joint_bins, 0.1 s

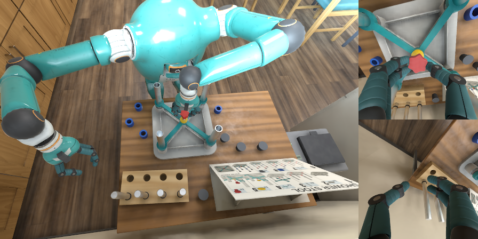R joints 3 92 47 105 97 -88 -92, 459 -476 205, 30 11 -95, -35 94 0, 36, tips 0 -27 145, 12 27 147, -12 27 147. L joints 145 34 -93 108 -68 73 159, 374 -68 161, -1 0 -100, 49 87 0, 30, tips 0 23 145, 12 -25 147, -12 -23 146. Torso joints 313. Base. Camera 669 -243 787, -40 20 -89, 38 92 4

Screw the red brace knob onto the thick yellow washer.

128 128 128 128 128 128 128 74 128 128 128 128 128 128 128 128 128 127 127 127 128 127 127 129 30 128 128 128 128 128 128 128 128 128 128 128 128 128
